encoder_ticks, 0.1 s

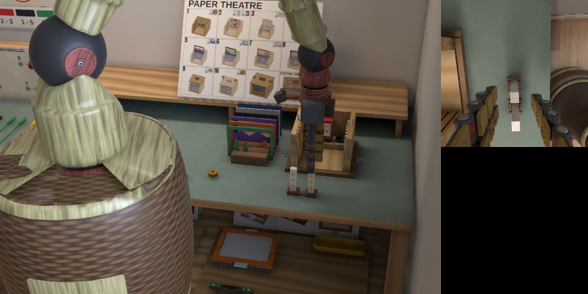R joints 59 32 39 86 0 23 46, 312 -468 907, 0 0 -100, -97 26 0, 44. Torso joints 399. Base. Camera -913 -274 1708, 85 2 -52, -1 -100 -5
2720,2416,2487,3032,2051,2304,2566,44,399,0,0,2048

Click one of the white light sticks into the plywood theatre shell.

2720,2420,2487,3029,2050,2303,2564,24,399,0,0,2048
